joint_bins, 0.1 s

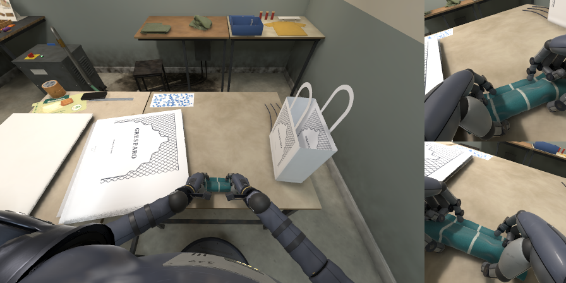R joints 2 21 -46 98 4 -37 50, 416 1 19, 2 43 -90, 98 17 10, 35, tips 15 12 124, 15 81 125, 6 43 74, -10 41 65, -22 39 59. L joints -6 31 -44 107 -18 -41 82, 401 91 19, 16 -40 -90, -98 -17 -10, 34, tips 15 -13 124, 15 -81 125, 6 -44 74, -10 -41 66, -21 -40 60. Torso joints 799. Base. Camera 123 14 742, 59 12 -80, 19 -98 0

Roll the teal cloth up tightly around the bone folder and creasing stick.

130 128 127 127 131 125 127 93 128 128 128 128 128 128 128 128 128 128 128 128 128 128 128 130 129 127 128 133 126 127 91 128 128 128 128 128 128 128 128 128 128 128 128 128 128 128 128 128 128 128
